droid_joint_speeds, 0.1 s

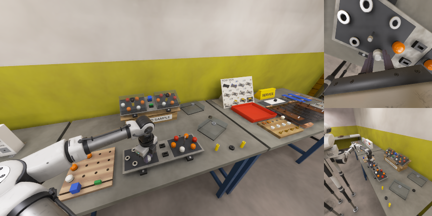R joints -57 98 88 130 -97 -87 -114, 602 -56 62, 1 0 -100, 65 -76 0, 26. Torso joints 619. Base. Camera 256 -26 582, 81 -25 -53, -29 -96 0

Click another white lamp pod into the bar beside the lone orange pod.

[0.00, -0.02, 0.00, -0.03, -0.04, -0.01, 0.03, 0.62, 0.001, 0.000, 0.000, 0.00]
